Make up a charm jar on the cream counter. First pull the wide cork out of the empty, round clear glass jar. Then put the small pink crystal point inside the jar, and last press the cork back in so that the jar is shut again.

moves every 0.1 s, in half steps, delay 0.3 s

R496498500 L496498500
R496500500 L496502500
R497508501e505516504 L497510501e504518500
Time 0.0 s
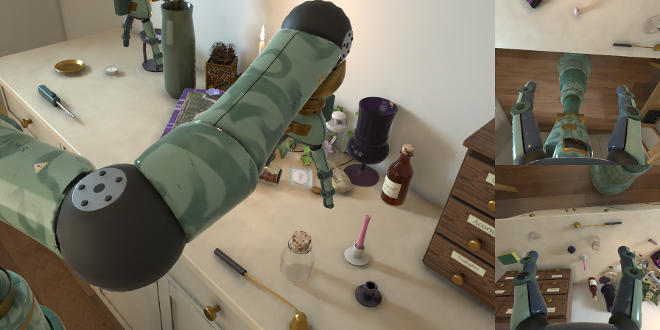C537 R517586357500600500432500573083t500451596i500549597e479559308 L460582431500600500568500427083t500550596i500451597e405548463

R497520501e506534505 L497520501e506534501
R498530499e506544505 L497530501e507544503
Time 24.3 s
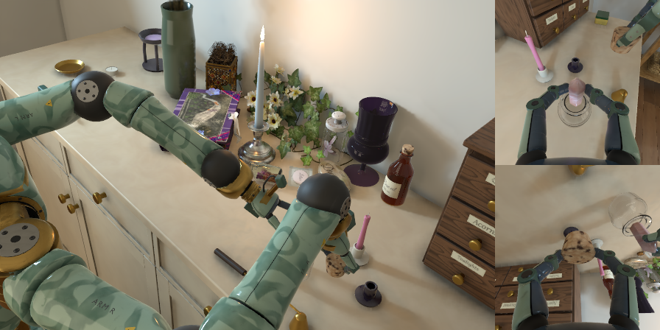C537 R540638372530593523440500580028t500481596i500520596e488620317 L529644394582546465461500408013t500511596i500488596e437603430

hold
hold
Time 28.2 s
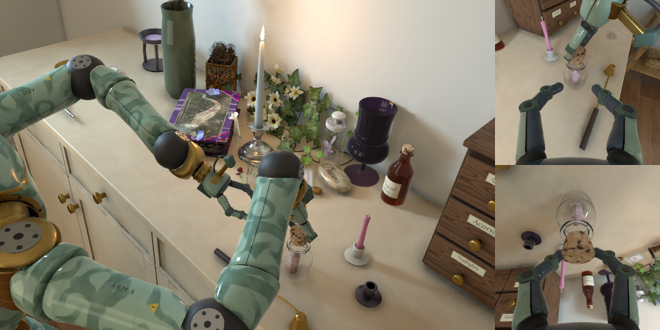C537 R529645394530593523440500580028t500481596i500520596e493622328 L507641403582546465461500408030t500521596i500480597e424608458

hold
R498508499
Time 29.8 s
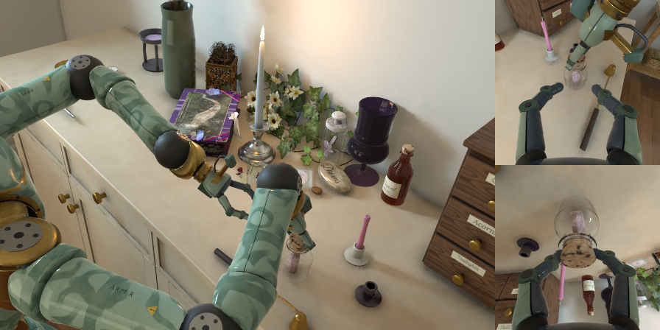C537 R529651394530593523440500580027t500481595i500519595e493623327 L508641403582546465461500408030t500521596i500480597e425608457

hold
hold
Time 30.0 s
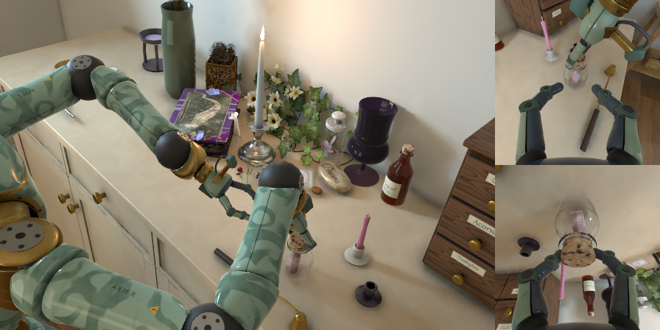C537 R529650394529593523440500580027t500481595i500519596e493623327 L508641403582546465461500408030t500521596i500480597e425608457

hold
hold
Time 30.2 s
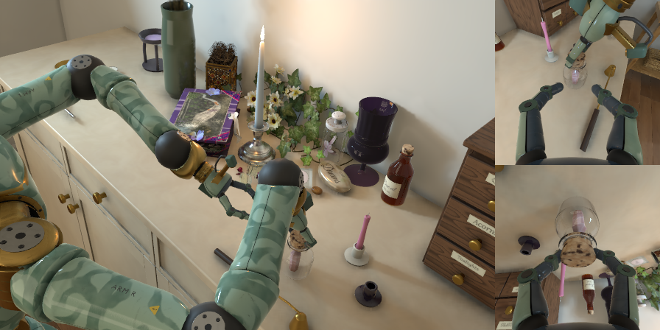C537 R529649394530593523440500580027t500481595i500519596e493623327 L508641403582546465461500408030t500521596i500480597e425608457

R497500501
R497504501
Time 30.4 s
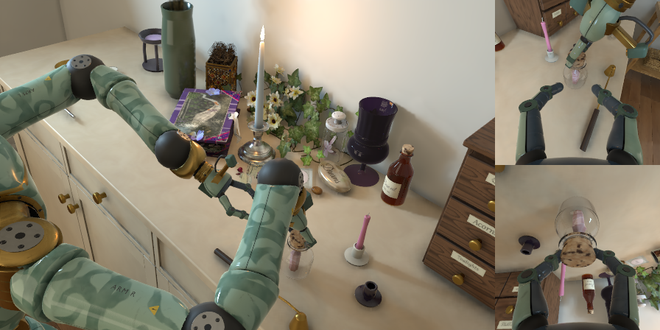C537 R529649394530593523440500580027t500481595i500519596e493623327 L508640403582546465461500408030t500521596i500480597e425608457

R497506501
R496506498
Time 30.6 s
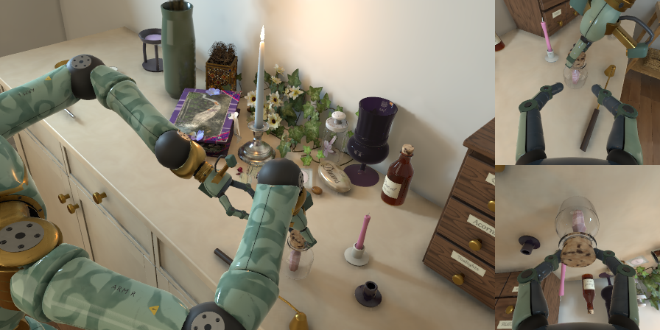C537 R529649394530593523440500580027t500481595i500519596e493623327 L508640403582546465461500408030t500521596i500480597e425608457

hold
hold
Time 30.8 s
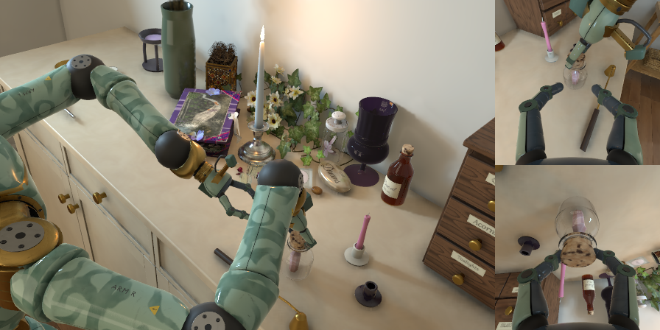C537 R529650395530593523440500580027t500481595i500519596e493623327 L508641403582546465461500408030t500521596i500480597e425608457

R497500501
hold
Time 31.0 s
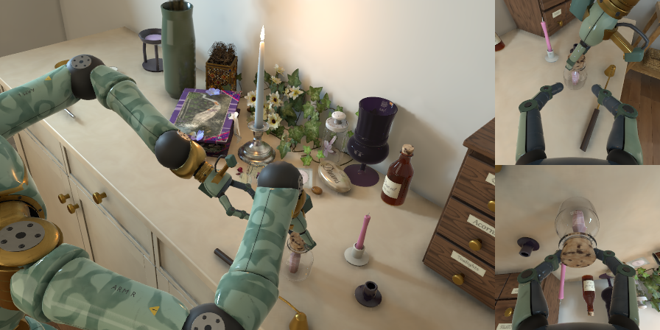C537 R529651394530593523440500580027t500481595i500519596e493623327 L508640403582546465461500408030t500521596i500480597e425608457

Rt500525488i500465480
Rt500509497i500486496
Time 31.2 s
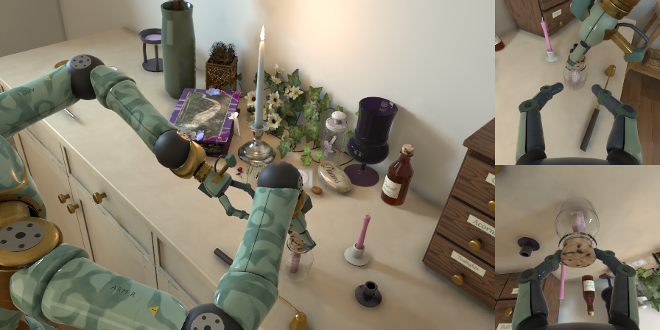C537 R529651394530593523440500580027t500481595i500519596e493623327 L508641403582546465461500408030t500521596i500480597e425608457

Rt500499500i500501500
Rt500497500i500503500
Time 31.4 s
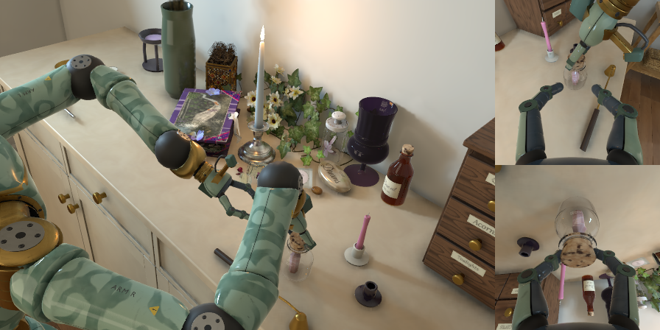C537 R529651394530593523440500580028t500481595i500519596e493623327 L508641403582546465461500408030t500521596i500480597e425608457

Rt500495500i500504500
Rt500486501i500514501
hold
Ri500510500
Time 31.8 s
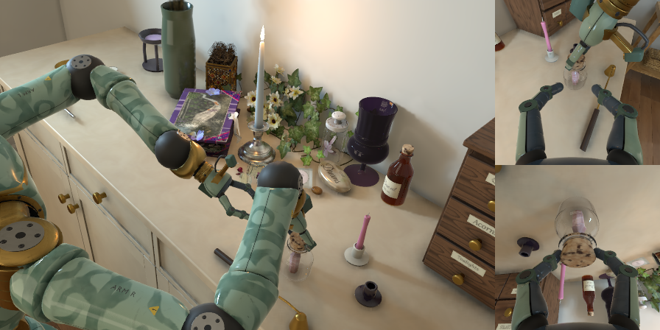C537 R529651394530593523440500580032t500479596i500521596e493623327 L508641403582546465461500408030t500521596i500480597e425608457

Rt500497500i500503500
hold
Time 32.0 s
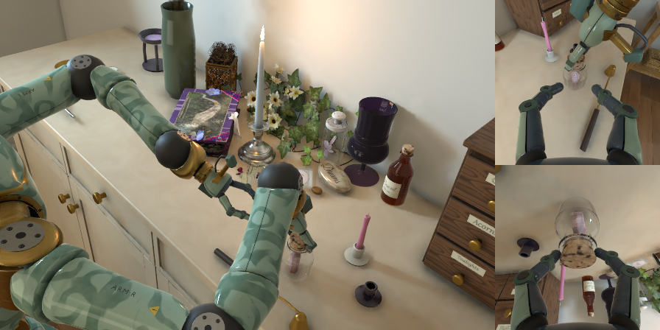C537 R529651394530593523440500580040t500474596i500525596e493623327 L508641403582546465461500408030t500521596i500480597e425608457

hold
hold
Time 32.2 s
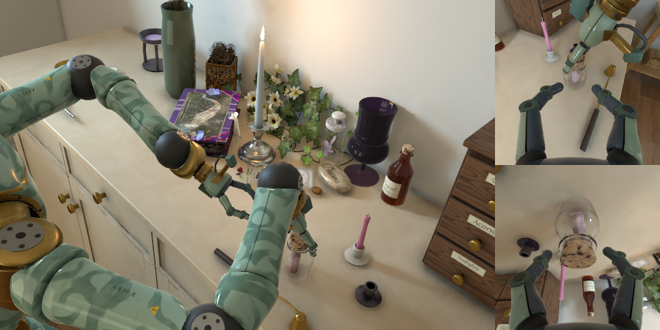C537 R529651394530593523440500580057t500466597i500534597e493623327 L508641403582546465461500408030t500521596i500480597e425608457

R497494501
R496480498
R498462495
R499444478
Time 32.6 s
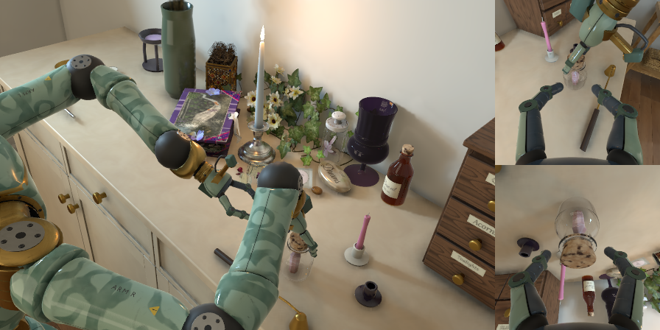C537 R529651394530593523440500580058t500466597i500534597e493623327 L508641403582546465461500408030t500521596i500480597e425608457

R501436461
R504442444
